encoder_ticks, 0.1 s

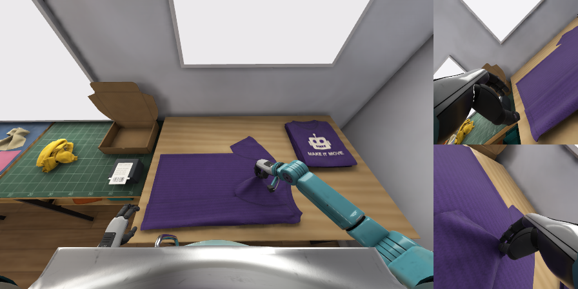R joints 13 35 -35 97 29 -48 9, 430 -209 41, -1 0 -100, 90 43 -1, 0, tips 16 43 122, 21 56 125, 3 54 123. L joints -58 10 8 125 4 3 10, 222 296 113, 50 0 -87, -87 -1 -50, 52, tips 15 -14 124, 21 -80 125, 4 -80 125. Torso joints 400. Base. Head 0 52. Camera 115 0 690, 62 0 -79, 0 -100 0
2190,2450,1648,3150,2375,1501,2152,0,16,43,122,21,56,125,3,54,123,1387,2165,2145,3474,2092,2078,2159,52,15,-14,124,21,-80,125,4,-80,125,400,0,0,2048,2048,2640

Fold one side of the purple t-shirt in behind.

2182,2457,1649,3162,2373,1506,2152,0,20,75,103,19,32,112,5,45,119,1387,2164,2145,3474,2092,2078,2159,52,15,-14,124,21,-80,125,4,-80,125,400,0,0,2048,2048,2640
